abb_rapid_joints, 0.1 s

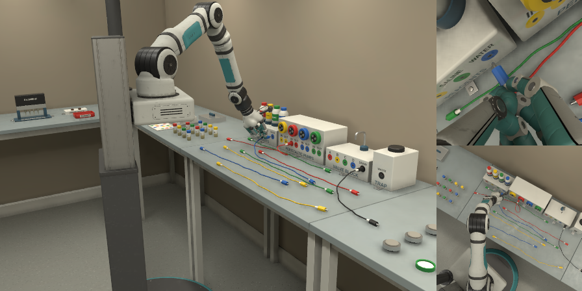R joints -41 57 96 -95 16 -58, 594 382 58, 52 10 -85, -83 -16 -53, 20, tips 0 30 91, 8 -4 147, -4 -9 128, 7 -12 111, -10 -2 148. Torso joints 767. Base. Camera -124 -1477 578, 25 93 -27, 96 -27 -3
MoveAbsJ [-41.4,56.8,96.0,-95.4,15.6,-58.1], vmax, fine, tool0;
g_MoveTo 19.7;
Set_thumb [0.0,29.9,91.4];
Set_index [8.0,-3.7,147.1];
Set_middle [-3.7,-8.7,128.4];
Set_ring [7.2,-12.1,110.5];
Set_little [-10.2,-2.3,147.8];
Set_torso [767.0];
Set_base [0.0,0.0,0.0];

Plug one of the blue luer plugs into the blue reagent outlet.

MoveAbsJ [-41.4,57.0,96.0,-95.8,15.6,-57.6], vmax, fine, tool0;
g_MoveTo 24.1;
Set_thumb [0.0,27.9,98.8];
Set_index [0.7,-2.4,143.1];
Set_middle [-8.7,-11.9,122.1];
Set_ring [10.4,-14.3,102.9];
Set_little [-3.3,-1.7,144.1];
Set_base [-0.1,0.0,0.0];
